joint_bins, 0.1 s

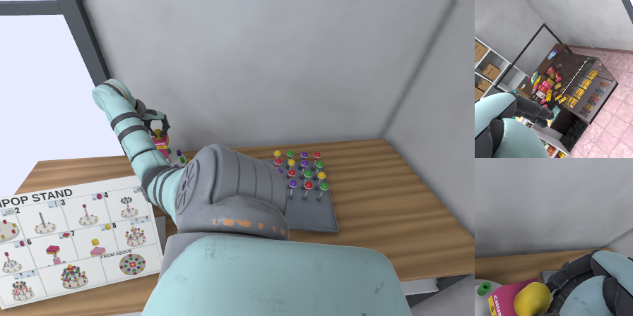R joints 33 32 49 70 11 -139 127, 316 -679 235, 3 -1 -100, -73 -68 -1, 11, tips 14 26 104, 20 57 105, 5 43 101. L joints 105 90 -62 108 131 -108 80, 416 293 606, 0 0 -100, -100 0 0, 81, tips 13 10 103, 18 -89 104, 3 -90 105. Torso joints 431. Base. Head -85 44. Camera 1 -81 718, 6 -72 -69, -100 -9 0

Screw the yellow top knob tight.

128 128 128 128 128 128 128 0 125 119 132 129 136 131 128 128 128 128 128 128 128 128 128 128 255 128 128 128 128 128 128 128 128 128 128 128 128 128 128 128
